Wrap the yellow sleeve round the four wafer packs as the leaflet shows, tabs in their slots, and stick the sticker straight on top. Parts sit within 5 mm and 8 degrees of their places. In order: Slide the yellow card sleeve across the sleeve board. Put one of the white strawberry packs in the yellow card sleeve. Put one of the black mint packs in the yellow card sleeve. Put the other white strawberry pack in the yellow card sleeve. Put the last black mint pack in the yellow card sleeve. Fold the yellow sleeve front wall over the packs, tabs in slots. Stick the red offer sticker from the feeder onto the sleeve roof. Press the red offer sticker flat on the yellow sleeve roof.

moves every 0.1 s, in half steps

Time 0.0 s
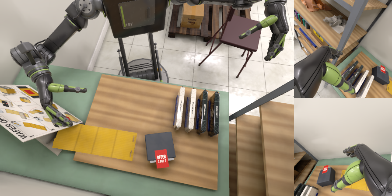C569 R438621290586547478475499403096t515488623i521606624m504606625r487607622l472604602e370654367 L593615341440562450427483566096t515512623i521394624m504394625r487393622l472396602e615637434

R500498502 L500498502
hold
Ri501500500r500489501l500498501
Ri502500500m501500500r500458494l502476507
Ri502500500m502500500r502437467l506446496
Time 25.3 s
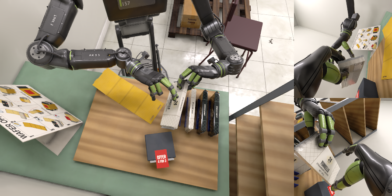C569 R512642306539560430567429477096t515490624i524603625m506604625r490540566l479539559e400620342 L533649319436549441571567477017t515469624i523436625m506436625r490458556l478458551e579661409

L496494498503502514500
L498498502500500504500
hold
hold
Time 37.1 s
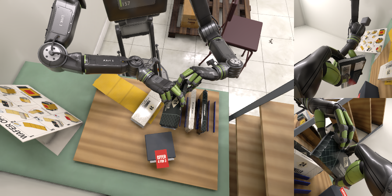C569 R522653304541563434565429472074t515503625i523593626m506592625r490542556l478542551e412617337 L533648318432545442567571478031t514477624i523430626m506430626r490459564l479461559e577662408

R448526504505504514500e470482504 L541470519498498494500t501504500i501496500m500496500
R447534514513510535500 L549478522495498484500r500501501l500500501
R452536521518514549500 L545502519490496469500r500501501
R456538525520516554500 L531534512487492457500t500501500
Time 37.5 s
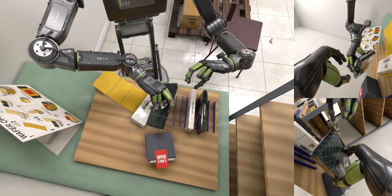C569 R511661306521576438577448463074t515503625i523593626m506592625r490542556l478542551e410610336 L543645322440552439576561477039t515480624i524426626m506427626r490460565l479461560e584658412

R456538525520518556500e545438483 L520558507486492451500
R454538523522518556500 L514566507486492447500
R460538521518514549500t499528498i500490501r500501499 L514564507486492447500
R469540518515512539500 L512560507486492451500
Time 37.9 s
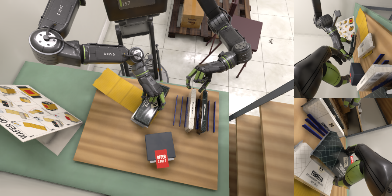C569 R500670310482584449584487448074t515503625i523593626m506592625r490542556l478542551e419600333 L548659323467563430594525478039t515481624i524426626m506426626r490460566l479461560e589656418

R479542513510508525500 L508552507489494459500
R490540505e522516500 L506536504492496471500
R496530502 L504518502495496484500e507494511
R498512502500500500500 L500506502499498492500
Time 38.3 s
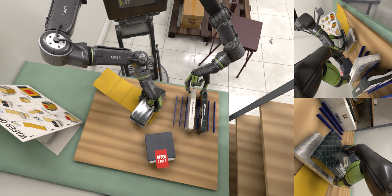C569 R497679312471584454583498445074t514503625i524593626m506593625r490543556l478542551e424602333 L551668324484564425598501480039t515481624i524426626m506426626r490460566l479461560e591654423

L498502504500500498500
hold
hold
R500510502498502500500 L498516504502500500500
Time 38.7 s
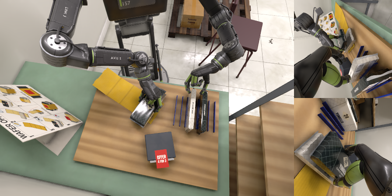C569 R497679312471584454583499445074t514503625i524593626m506593625r490543556l478542551e424602333 L551668324485564425598500480039t515481624i524426626m506426626r490460566l479461560e591655423

R502524502498504500500 L500534506504502498500
R502524502500504500500 L500542506
R500516500t500521499i500492501m500488499 L498540504t500494500i500507500m500507500
R498508502t500507500i500497500m500496500 L498532504t500488500i500513500m500513500
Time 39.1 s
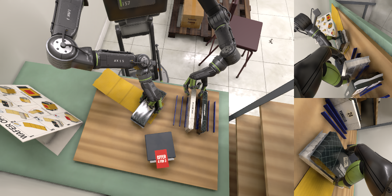C569 R498684312469584454582499443074t514503625i524593626m506593625r490543556l478542551e426607333 L551677325485566426598500479037t515479624i524427626m506428626r490460566l479461560e590657425

Rt500499500i500501500m500501500e504498500 L498522502t500488500i500513500m500513500
Rt500497500i500504500m500503500 L498512502t500491500i499507499m500506499
Rt500496500i500505500m500505500 Lt501497499m500503498
Rt500492500i500506500m500509500r500498504l500498504 Lt502486495i498507497m500507496r500500498l500499498
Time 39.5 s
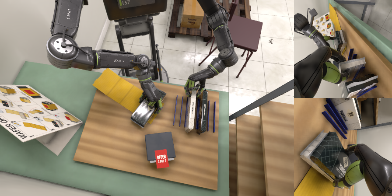C569 R497685312469583454582499443082t514499625i524597626m506596625r490543556l478542551e426606333 L551680325485566426598500480020t514472625i524437626m506437626r490460566l479461560e589657425

R498494502i500506499m500507500r500499503l500499503 Lt504476491i498512496m500512495r500500497l501500497
R496472502t501495500i500505499r500498506l501498506 Lt504472489i498514495m499513494r500500497l501500497
R490448503498498502500t501497499 L498496502m499514494r500500497l501499497
R462436505495492508500i499500500m500501500l500500503e464446499 L498482502r500500497l501500497
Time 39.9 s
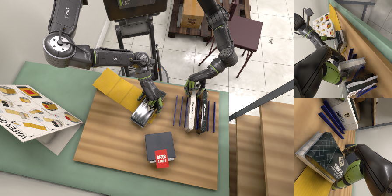C569 R497679312469583454582499443096t515492624i524604625m506603625r490540562l479539557e425603333 L551680325485566426598500480017t514470624i523438625m506438625r490460562l479461556e589657425

R431434509493486512500i500499500r500500502l500500502e439436508 L498462502i498514495r500500497l500500498
R411436514489484513500r500500502l500500502e419440516 L498442502r500500497l500500498
R411434514487484511500r500500502e412444524 L496426502
R443428508481492491500r500500502e420468526 L494414502502500504500r500499498l500499498
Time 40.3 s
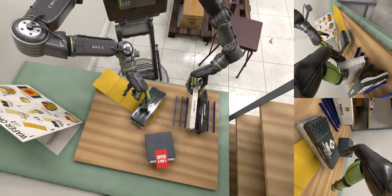C569 R480665314469576443588502453096t515491623i524603625m506603625r490540564l478539559e408590336 L551669325485566427598500479017t515470624i523438625m506438625r490460559l479460554e592654423

R486428501476500466500r500500502e436502523 L490410499503500510500
R531440494477504452500e471526508 L478428492506504529500
R563450487482504445500e502540496 L467446486511506547500r499499499l500499499
R584460478488496443500e515548493 L459466483514508555500
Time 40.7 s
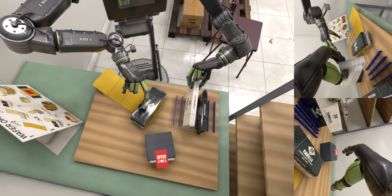C569 R485651312492573432582466454096t515491623i524603625m506603625r490540566l478539559e400593338 L546654323469565431595521478017t515470624i523438625m506438625r490459557l479459552e591653416

R592466477492486445500e515546493 L455478483514508557500e478524478
R590464474494478449500e510540495 L455480485512508557500r500499499l500499499e446528474
R582468474495472456500e510540499 L459482485512508553500
R562480478496476466500e508532499 L463490489509506543500
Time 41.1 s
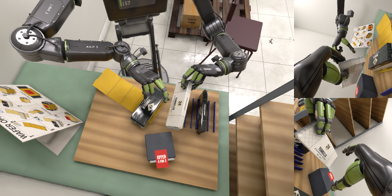C569 R506644307529567431570436467096t515491623i524603625m506603625r490540566l478539559e403602337 L536649319440552440576561477017t515470624i523438625m506438625r490458556l478458551e580660409

R541488487498482478500e506530500 L476494494506502527500
R522492496499490488500e504518500 L488494499503500514500
hold
R500498502
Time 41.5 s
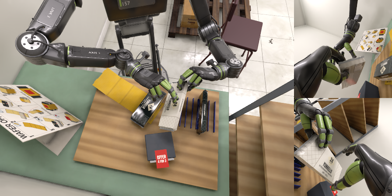C569 R513642305541563434565429473096t515491623i524603625m506603625r490540566l478539559e404605337 L532649318432545442567571478017t515470624i523438625m506438625r490458556l478458551e576662408

hold
hold
hold
R512512495
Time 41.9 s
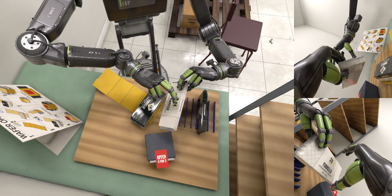C569 R513642304541563434565429473096t515491623i524603625m506603625r490540566l478539559e404605337 L532649318433546442567571478017t515470624i523438625m506438625r490458556l478458551e576662408

R527526490502500500500
R535534488 L500498502
R535534490t500508501i500493501m500494500 Lt502474490i499514496r500499500
R529528494i500488501m500488500
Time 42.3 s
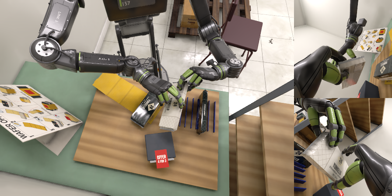C569 R521650302541563435565429472089t515495624i524599626m506600625r490540566l478539559e411611336 L532649318433546442567571478017t515470624i524437626m506438626r490457556l478458551e576662408

R520518497500500500500t500507501i500493500m500489500
R510508501t500505500i500497500m500495500
Rt500504500i500498500m500498500
R498498502t500504501i500498500m500497500
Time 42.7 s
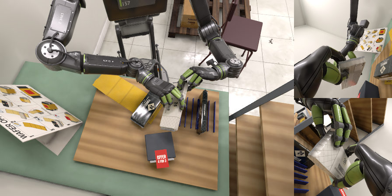C569 R523652301541564435565429472078t515500624i524592626m506592625r490540566l478539559e414613336 L532649318433546442567571478017t515470624i524437626m506438626r490457556l478458551e576662408

Rt501515501i500493500m500491499r500500498l501500498e502494498
Rt501527500i499488500m500486498r500500497 L498498502498502500500
Rt501530499i499486500m500485498r500500497l501500497
Rt501530498i499485500m500484498r500500497
Rr500500497l500500498
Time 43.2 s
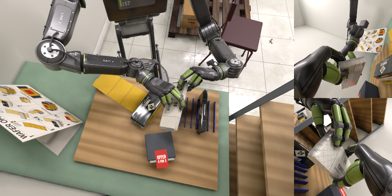C569 R523652301541564435565430472074t515502625i524591625m506591625r490540563l479539556e414612335 L532649318432545442567571478017t515470624i524437626m506438626r490457556l478458551e576662408

Rt501528498i499486500r500500497l500500498 L498496502500500500500t501480493i498511496m499511495
Rr500500497l500500498 Lt500493498i499504499m500504498
Rt501526499i499487500m499486499r500500497l500501498 L498498504t500501500i500499500m500499500
Rt501523500i499489501m499487499l500501498 Lt500503500i500497500m500497500
